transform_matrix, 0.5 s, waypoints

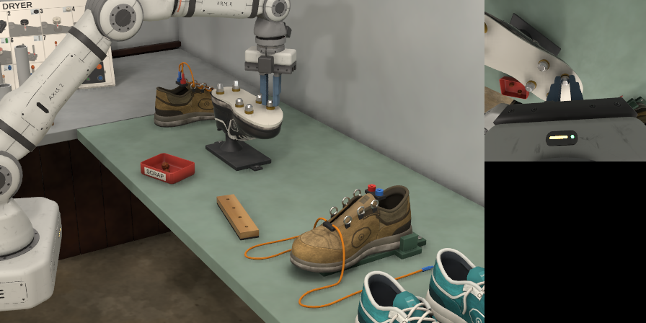R 672 249 178, 0 0 -100, 89 -46 0, 16. Camera 371 -1527 777, 12 91 -39, 99 -14 -1
matrix: 0.464 0.886 -0.001 0.672 0.886 -0.464 -0.002 0.249 -0.002 -0.001 -1.000 0.178; gripper: 0.016

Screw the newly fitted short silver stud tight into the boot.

matrix: 0.835 0.550 0.001 0.671 0.550 -0.835 -0.001 0.250 0.000 0.001 -1.000 0.178; gripper: 0.000
